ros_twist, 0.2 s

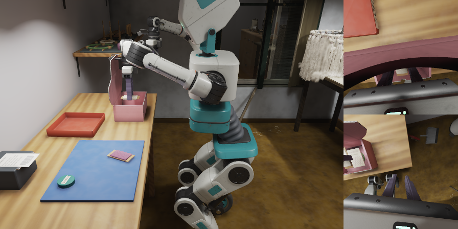R 363 -307 990, 0 0 -100, -25 -97 0, 30. L 453 -47 897, 0 0 -100, 10 -99 0, 43. Base. Camera 119 1189 1351, 8 -91 -40, -100 -9 0

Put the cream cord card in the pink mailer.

right_twist: {linear: {x: 0.000, y: 0.000, z: 0.000}, angular: {x: 0.00, y: 0.00, z: 0.00}}
right_gripper: {position: 0.030}
left_twist: {linear: {x: 0.000, y: -0.001, z: -0.144}, angular: {x: 0.00, y: 0.00, z: 0.00}}
left_gripper: {position: 0.041}
cmd_vel: {linear: {x: 0.000, y: 0.000}, angular: {z: 0.00}}
